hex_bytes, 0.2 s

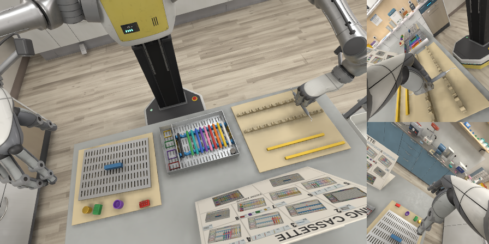R -327 326 136, 0 100 0, 21 0 -98, 104, tips 9 -10 133, 25 112 135, 7 113 135, -11 113 131. L 368 661 421, 1 100 0, 97 -1 22, 0, tips 17 -40 134, 17 -61 136, 7 -48 70, -11 -46 61. Base. Camera 721, -13 87 48, 99 15 0

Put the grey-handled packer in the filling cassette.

8008008008008008000008008008008008008008008008008008008007EB6287C4800800800FFF8008008008008008008017F97F38007F37F7800800800
